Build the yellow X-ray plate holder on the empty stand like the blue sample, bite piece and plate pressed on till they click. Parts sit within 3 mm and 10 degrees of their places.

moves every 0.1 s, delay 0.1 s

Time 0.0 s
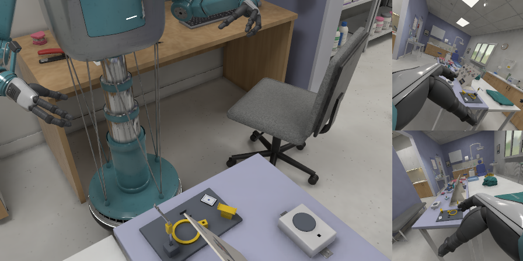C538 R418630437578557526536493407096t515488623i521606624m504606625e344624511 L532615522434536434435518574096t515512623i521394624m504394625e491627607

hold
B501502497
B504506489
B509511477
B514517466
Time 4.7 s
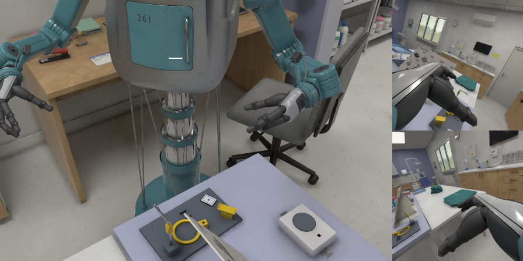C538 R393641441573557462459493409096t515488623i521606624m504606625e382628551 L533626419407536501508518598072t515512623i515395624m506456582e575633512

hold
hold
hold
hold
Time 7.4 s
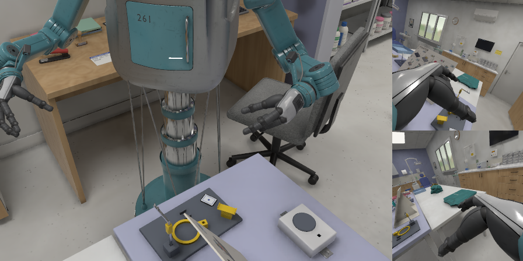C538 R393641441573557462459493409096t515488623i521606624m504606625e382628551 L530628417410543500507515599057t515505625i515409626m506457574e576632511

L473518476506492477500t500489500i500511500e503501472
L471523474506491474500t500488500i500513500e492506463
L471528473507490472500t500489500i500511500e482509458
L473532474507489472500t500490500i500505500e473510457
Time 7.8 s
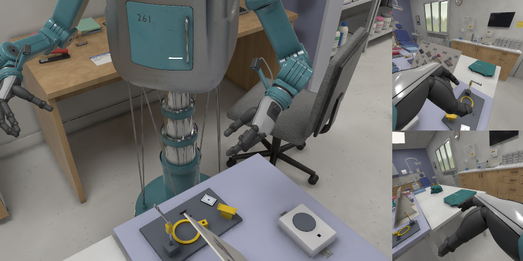C538 R393641441573557462459493409096t515488623i521606624m504606625e382628551 L519637406430571495499505600036t515491625i515422625m506457574e577633499

L475536476507488472500t500501500i500501500
L476538477507489471500t500491499i501512498m500499499
L478541479507489470500t500500499i500501500m500499500
L480544482507489470500t500495500
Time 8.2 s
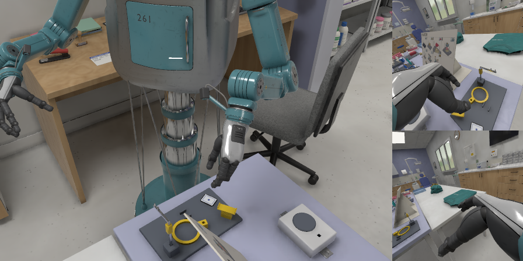C538 R393641441573557462459493409096t515488623i521606624m504606625e382628551 L511651397460591495485499599029t515486625i516427625m506457574e563637481

L482545485507490471500t500492499i500504499
L485544487507491473500t500497500i500498500
L489538491505493479500t500499500e469492476
L493530494503495485500i499495501e481491480
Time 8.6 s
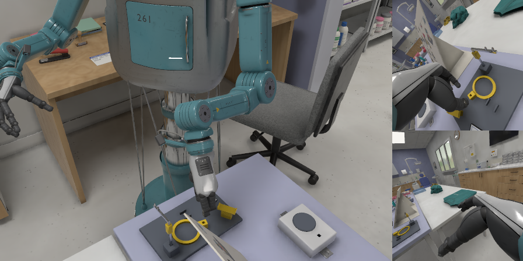C538 R393641441573557462459493409096t515488623i521606624m504606625e382628551 L504672390505600504468498595021t515478624i516430625m506456574e544636468

L498519497502497491500e490494488
L500510499501498496500e495497495
hold
hold
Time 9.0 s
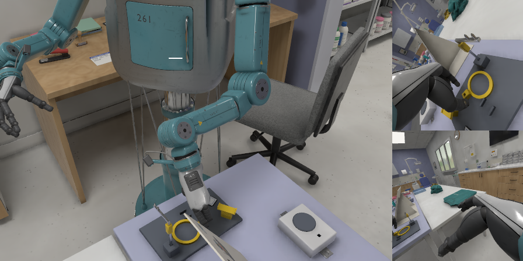C538 R393641441573557462459493409096t515488623i521606624m504606625e382629551 L503679389516598506463500593024t515480624i515426626m506456574e538633462

hold
L501504501t500495500i500506500
L501509501
L502514501t500495500i500506500
L502516500t500496500i500506500
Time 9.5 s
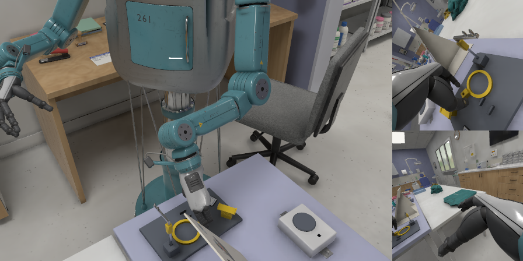C538 R393641441573557462459493409096t515488623i521606624m504606625e382628551 L503681389516598506463500593019t515477624i515429626m506456574e538633463

L502513500t500497500i500506500
L502509500t500497500i500506500
L501504501500500499500t500496500i500506500
Li501506500
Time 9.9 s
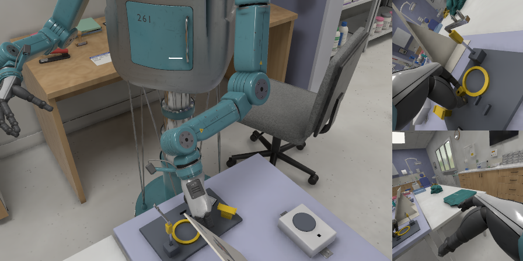C538 R393641441573557462459493409096t515488623i521606624m504606625e382628551 L504686389516599506463500593012t515473624i515436626m506456574e538634464

Lt500496500i501507499
R500500500 Lt500496500i501509499
Lt500496500i501509499
Lt500496500i501509499
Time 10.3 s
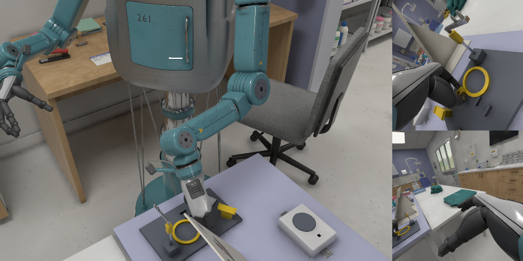C538 R393641441573557462459493409096t515488623i521606624m504606625e382628551 L504685389517598505463501593007t516469624i515438626m506456574e538634464

Lt500498499i501507498
Lt500494498i502511496m500500498
Lt501489496i503515494m500500497
L500502502
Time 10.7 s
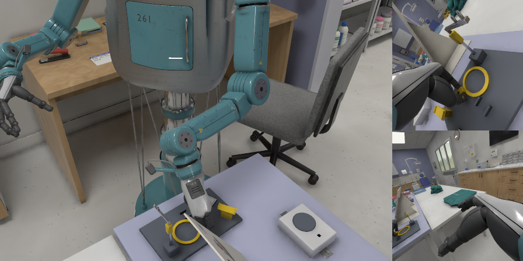C538 R393641441573557462459493409096t515488623i521606624m504606625e382628551 L504685389517598505463501593005t516468624i515440627m506456574e538634464

L501498502501501500500t501489497i503515495m500500497
L503492501501505500500i502515495m500500497
L507486500500510500500t500490497i501512496m500500497
L513483499500515501500t499494498i500508497m500500497
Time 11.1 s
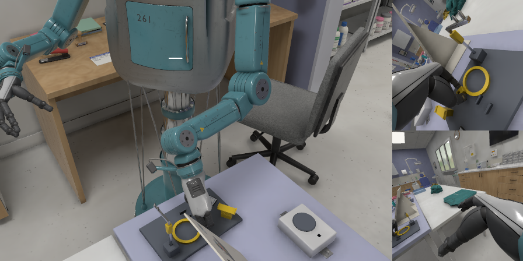C538 R393641441573557462459493409096t515488623i521606624m504606625e382628551 L505684389517598506466501594004t517468624i517442626m506456570e539634464

L519482498500520501500t499495499i501507498m500500497
L524483496500523500500t500494498m500500497
L527486496500525500500t500492498i501507498
L529487496500525500500t501490498i502508498m500500498
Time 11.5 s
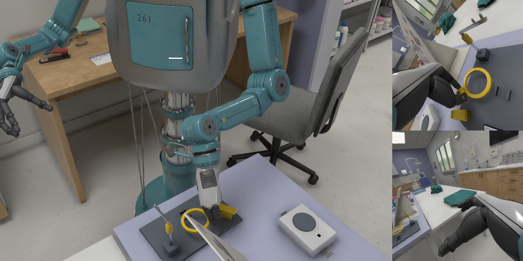C538 R393641441573557462459493409096t515488623i521606624m504606625e382628551 L512677388518598501493501600005t515469624i516442626m506456567e554633465

L532488496500525500500t501492498i501507498
L535489495501525501500t501491498i501509497
L537490495501524501500t501490497i501511496m500500498e549468500
L541492494500524500500t501489497i502512496
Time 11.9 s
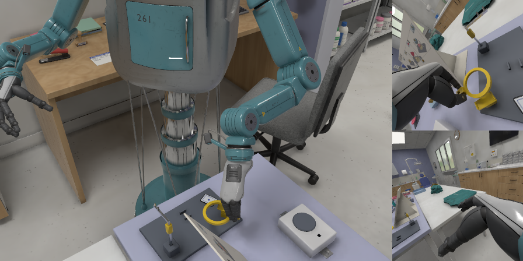C538 R393641441573557462459493409096t515488623i521606624m504606625e382628551 L526672386517598494530500595004t516468624i516442626m506456565e574625466

L544494494500524500500t501488497i502513496
L547495493500522501500t501487496
L549497492500521501500
L550501492500518500500
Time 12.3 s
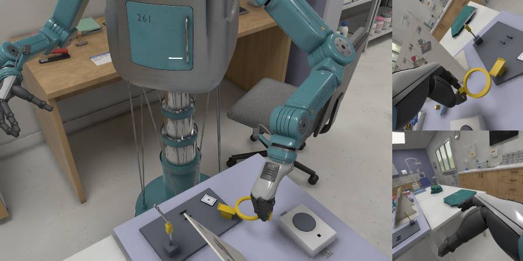C538 R393641441573557462459493409096t515488623i521606624m504606625e382628551 L541669384515598489558500581004t515468624i516442626m506455563e592609466

L550505492500516500500t501488496
L545509493500513500500
L538512494500509500500
L525514496500506500500
